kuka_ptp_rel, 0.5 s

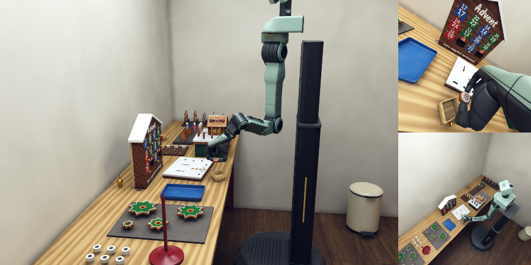R joints -63 -7 118 -36 -98 65, 352 279 951, 1 0 -100, 98 -21 1, 16, tips 22 31 129, 23 80 130, 8 53 81, -13 50 71. Torso joints 788. Base. Camera 6 1972 1611, 24 -93 -28, -97 -24 -2

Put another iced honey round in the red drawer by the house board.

PTP_REL {A1 -1.09, A2 -1.35, A3 -4.06, A4 0.09, A5 4.10, A6 3.65}
GRIP(13.7)
